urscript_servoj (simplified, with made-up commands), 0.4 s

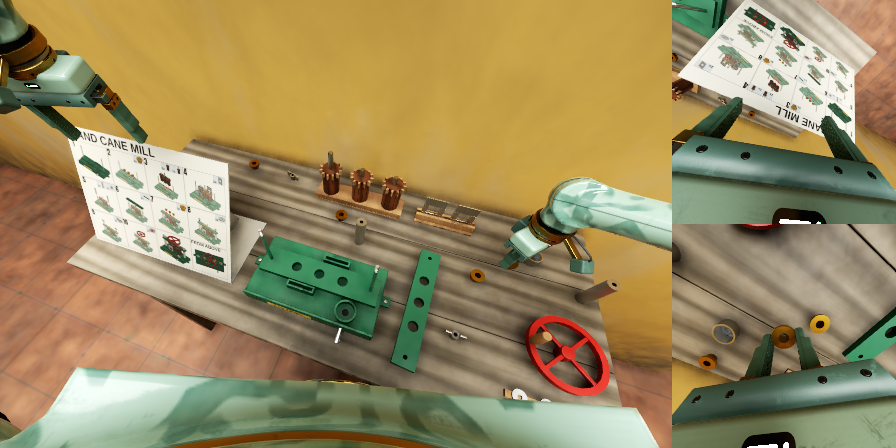R joints 71 64 -95 96 98 -78 28, 426 -387 74, -1 -1 -100, -49 87 0, 31. L joints 122 69 -112 96 127 -103 58, 483 425 340, 15 1 -99, -1 100 1, 110. Torso joints 377. Base. Camera 124 4 622, 57 4 -82, 6 -100 0
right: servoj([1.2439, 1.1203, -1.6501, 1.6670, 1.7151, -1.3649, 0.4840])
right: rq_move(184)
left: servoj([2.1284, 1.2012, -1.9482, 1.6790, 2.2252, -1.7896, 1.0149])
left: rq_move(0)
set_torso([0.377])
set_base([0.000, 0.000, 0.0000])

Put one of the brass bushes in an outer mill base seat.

right: servoj([1.3046, 0.9203, -1.6556, 1.7317, 1.7286, -1.5003, 0.7923])
right: rq_move(255)
set_base([0.000, 0.000, -0.0002])
